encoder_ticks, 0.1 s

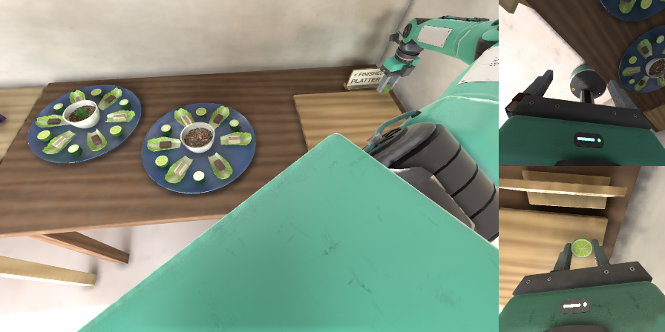R joints 21 89 -51 47 111 -67 -27, 316 -918 68, 0 -1 -100, -34 -94 0, 40. L joints 104 40 -89 94 101 -98 55, 609 202 351, 0 0 -100, 0 -100 0, 110. Torso joints 686. Head -40 58. Camera 107 -47 642, 40 -34 -85, -64 -77 0
2288,3063,1467,2580,3311,1280,1739,40,3229,2504,1030,3120,3200,928,2674,110,686,1592,2707

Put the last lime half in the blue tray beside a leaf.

2291,3064,1469,2578,3309,1274,1738,38,3229,2503,1030,3119,3200,928,2674,110,686,1592,2707
